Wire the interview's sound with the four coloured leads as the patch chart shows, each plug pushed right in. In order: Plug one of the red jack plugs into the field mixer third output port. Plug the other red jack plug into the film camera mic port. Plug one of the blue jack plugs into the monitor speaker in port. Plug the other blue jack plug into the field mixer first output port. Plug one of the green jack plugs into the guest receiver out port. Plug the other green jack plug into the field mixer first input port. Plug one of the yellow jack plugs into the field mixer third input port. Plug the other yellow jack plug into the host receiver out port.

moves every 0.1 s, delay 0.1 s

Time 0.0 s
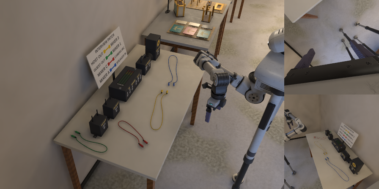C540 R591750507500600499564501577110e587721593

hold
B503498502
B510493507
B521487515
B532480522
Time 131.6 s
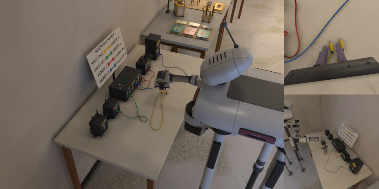C540 R536827654510587549598500480026e608760582

R498505500e497499501
R497510501
R497512500
R499513500
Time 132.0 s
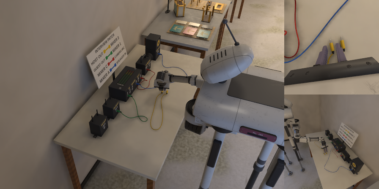C540 R535829654510587549598500480026e608760582

R499509500
R500508500
R500506500
R500504500
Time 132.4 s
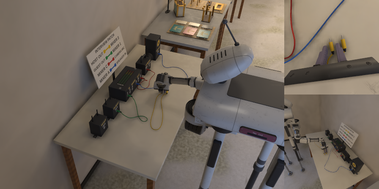C540 R535833654510587549598500480026e607763583

R500502500
R500501500
R500500500500500500474
hold
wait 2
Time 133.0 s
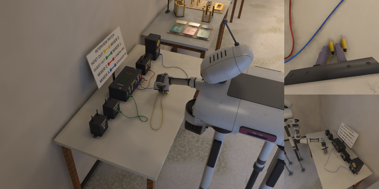C540 R535834654510587549598500480026e607764582

hold
hold
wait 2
R500491500
R499481500500499500500e502486500
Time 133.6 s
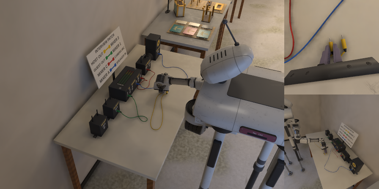C540 R535834654510587549598500480010e607764582

R492473497500492500500
R483472493500483500500
R474475490500474500500
R469480489500468500500
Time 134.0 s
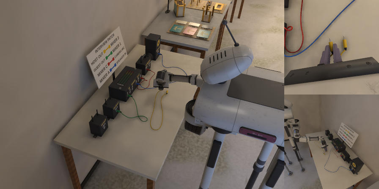C540 R530823652502586550600500496010e609757582

R466486488500464500500e505491497
R464489487500464500500
R463493488500464500500
R462496488500464500500
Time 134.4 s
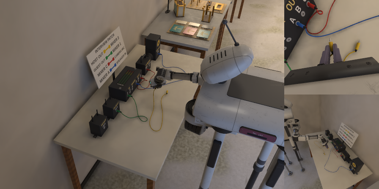C540 R518818648481586547592500538010e610754581

R461500490500464500500
R459503490500465500500e481510509
R460509493500469500500e477511510
R464514496500474500500e474516510
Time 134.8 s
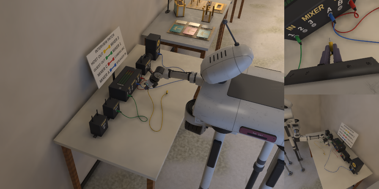C540 R500818643459587529558500581010e603759585

R473517500500483500500e479516507
R482515502500491500500
R491510501
hold
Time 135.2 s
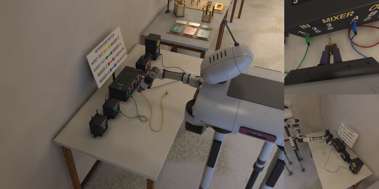C540 R490824643454587519539500592010e596764587

hold
R501500500
hold
hold
R499500501
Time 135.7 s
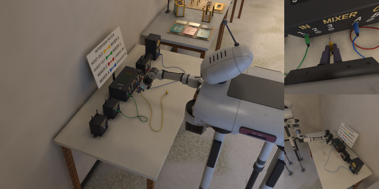C540 R490824643454587520539500592010e596764587

R498500503
R497500504
R497500504
R497499504
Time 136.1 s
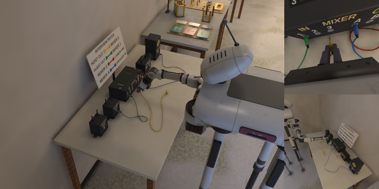C540 R489824644454587520539500592010e594764587

R497499504
R497499504
R497500504
R497499504
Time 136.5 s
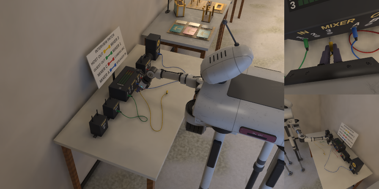C540 R488824645454587520539500592010e592765588

R497499504
R497499504
R496500503
R494500502
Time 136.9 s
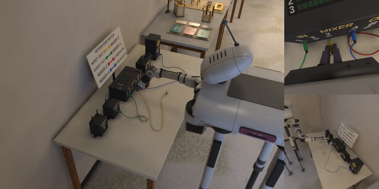C540 R486824647454587520539500592010e591765588

R494500502
R495500503
R495500503
R494500504
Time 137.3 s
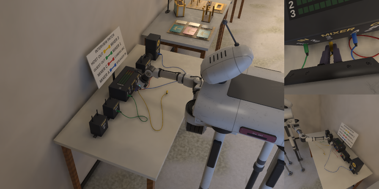C540 R485824647454587519539500592010e588765589

R493500504
R493500504
R492500504
R490500505e493499501
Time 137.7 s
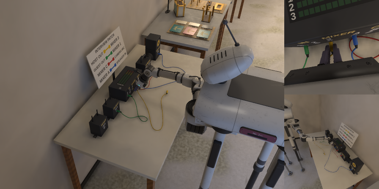C540 R483824648455587518539501592010e586765589

R489500506e493498501
R489500506
R492500505502501502500
hold
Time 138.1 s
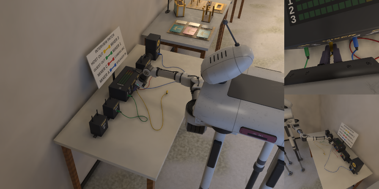C540 R482824648456588518539501592010e584764590

hold
R497500503
R500500501
R501500500
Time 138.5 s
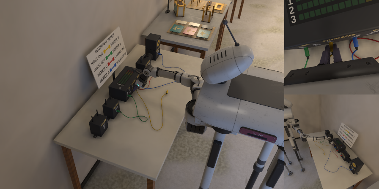C540 R482824648455587519540500592010e585764589

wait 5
R502499500
hold
hold
R500500500
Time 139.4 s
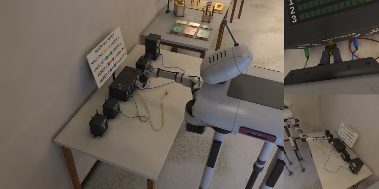C540 R482824648454586520540500592010e586765589

hold
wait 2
R501500500500500500516
hold
R502500501
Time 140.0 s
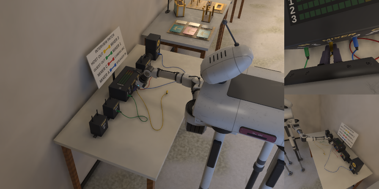C540 R482824648454586520540500592010e586765589

hold
hold
hold
R501496499
R505486497
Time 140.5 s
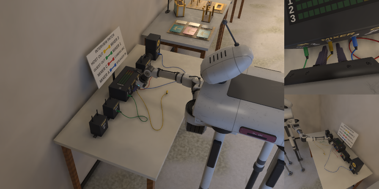C540 R483824649454586520540500592026e586765589

R514477496500502500500
R526476496500509500500
R537480497500518500500e534479491
R548487500500527500500e537477488
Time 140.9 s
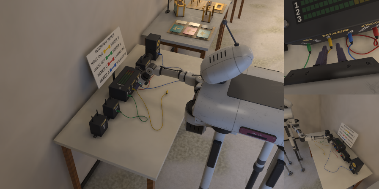C540 R488817647455586522544500590026e593761588

R555493503500533500500e536480486
R556498504499536500500e531484486
R554502504499537500500e524489488
R552504505500537500500e518490490
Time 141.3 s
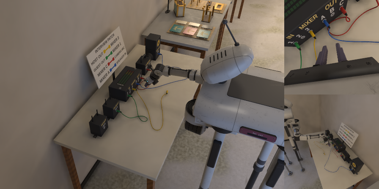C540 R509813648469586539578500563026e607753583

R552508506500537500500e514494492
R552512506500537500500
R548516506500535500500
R542520505500531500500
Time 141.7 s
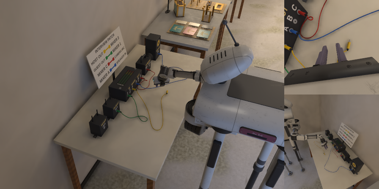C540 R530816651492586550599500516026e614751579

R532522505500524500500e501510500
R520522503500516500500e499510501
R510518502500508500500e497508502
R504511500
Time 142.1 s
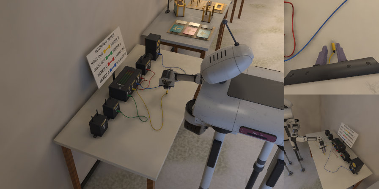C540 R544824653510586550598500480026e615755578

hold
R500500499500500500500
hold
hold
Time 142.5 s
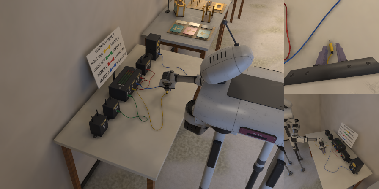C540 R545827653511586549597500478026e615756578

hold
hold
R499500500
hold
R499500500
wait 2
R499505501e498498502
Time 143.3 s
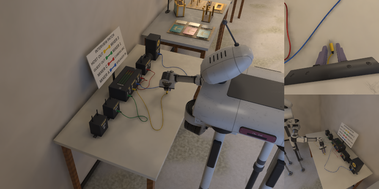C540 R545827653511586549598500478026e615756579

R498510501500499500500e496502502
R498513501
R500512500
R500509501
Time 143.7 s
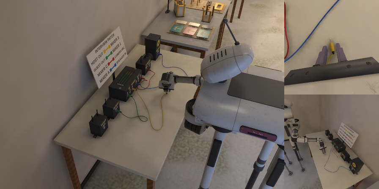C540 R544831653510586549598500479026e614758579

R500508500
R500507500
R500504500
R500502500
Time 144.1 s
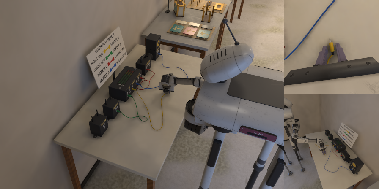C540 R544834653511586549598500479026e613760579

hold
R500502500500500500474
hold
hold
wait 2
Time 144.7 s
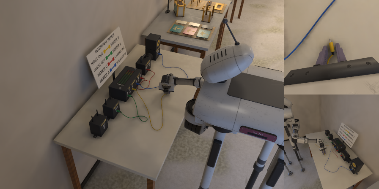C540 R544834653510586550598501479018e613760579

hold
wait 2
R502492500
R500483498499499499500
R490477489500495500500e503484499
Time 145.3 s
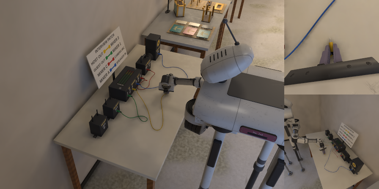C540 R544832653510586549598500479011e614758579

R480478475500491500500
R469481462500487500500
R462486453499484500500e499489500
R458489449499482500500e496490502
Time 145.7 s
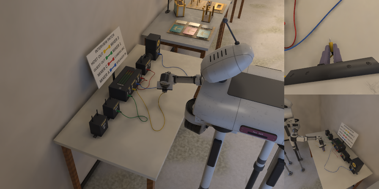C540 R537824644505586550599500490011e615754578

R457491448500481500500e492492504
R457492448500481500500e489495506
R457494448499481500500e484496508
R457494449499481500500e482497509
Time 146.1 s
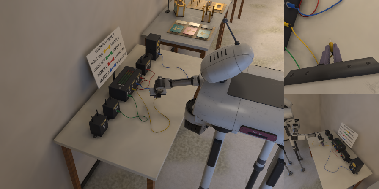C540 R520820623492586550599500516011e612751580

R456495448500481500500e478498511
R456496448500481500500e473498513
R456496448500481500500e468499513
R456498449499481500500e465501513
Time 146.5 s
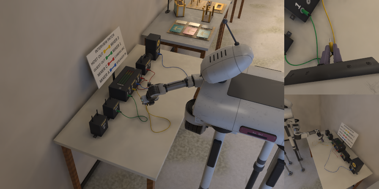C540 R500817599478586545589500545011e600749586

R455499449499481500500e459503512
R454497449500481500500e456501512
R455500449500481500500e451505509
R454501449500482501500e450506507
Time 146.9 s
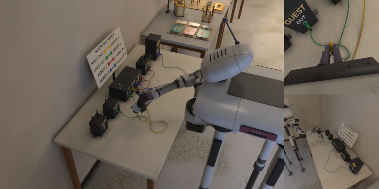C540 R482817578467587538574499567011e581750590

R454502450499482501500e449505504
R453505451500481500500e445505501
R453507454500482500500e446507498
R457510460500484500500e451510495
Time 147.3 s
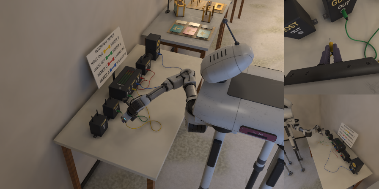C540 R466818560459587529557500582011e565752591

R463512469500487500500e460511494
R472513481500491501500e472508495
R481512490499495501500e482509495
R491509497e493507498
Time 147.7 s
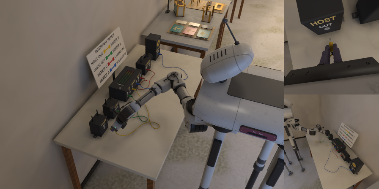C540 R450822546455587521541499591011e547755589

hold
hold
R500499500
hold
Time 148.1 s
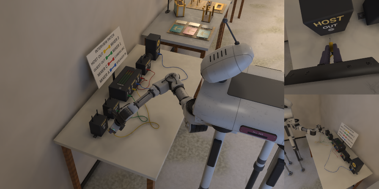C540 R448825545454587520539500592011e546757588

R498499502
R497499504
R497499505
R497499505
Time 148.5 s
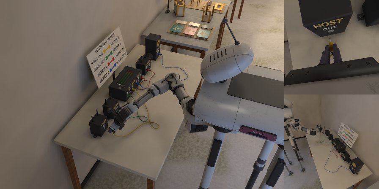C540 R447824547454587519539500592011e546757588

R496498505
R496498505
R496499505
R497499505
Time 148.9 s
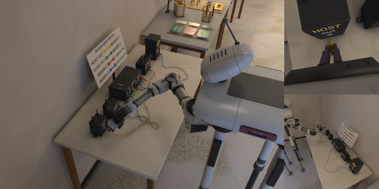C540 R445824549454587520539500592011e546757588

R496499503
R495500503
R495500502
R495500502
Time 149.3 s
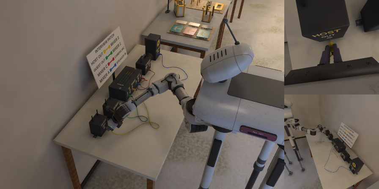C540 R444824550454587519539500592011e545757588

R495500502
R494500503
R493500504
R492500504
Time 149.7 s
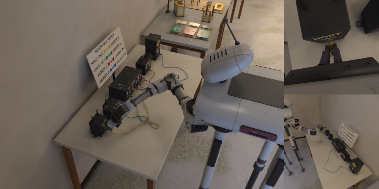C540 R442824550454587519539500592011e544757588

R493500504
R491500505
R490500505e496497499
R490500505
